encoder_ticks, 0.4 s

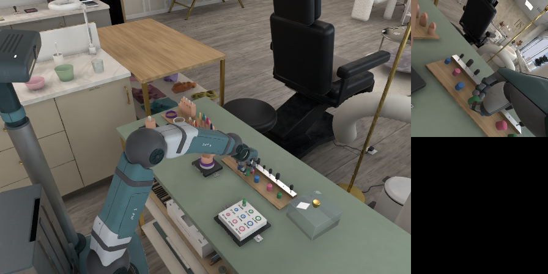R joints -25 23 100 18 0, 605 268 43, 4 2 -100, 91 42 4, 13, tips 15 32 125, 24 59 126, 6 60 125. Torso joints 476. Camera 160 -538 870, 26 76 -59, 94 -33 -1
1767,2310,3184,2250,2048,13,15,32,125,24,59,126,6,60,125,476

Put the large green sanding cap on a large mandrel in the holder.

1809,2297,3076,2371,2046,0,17,45,121,23,54,123,6,54,123,476
